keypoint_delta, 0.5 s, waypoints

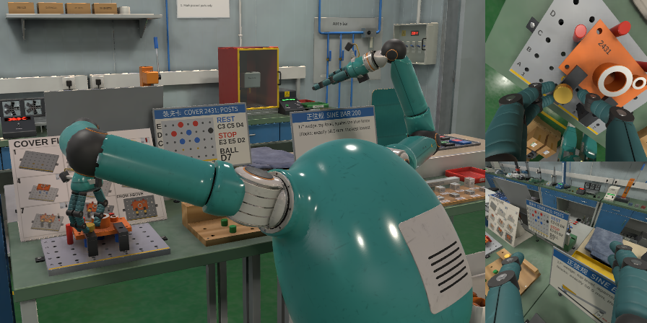R 264 144 1712, -77 42 49, 49 -11 86, 126, tips 0 -75 146, 12 74 147, -12 74 147. L -394 456 1283, -2 100 -3, 45 3 89, 34, tips 0 26 146, 12 -25 146, -12 -25 147. Base. Camera 547, 0 23 97, 100 1 0

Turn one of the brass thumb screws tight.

R500500500 L493500497446500494566500510t500500500i500501500m500500500 B500500500
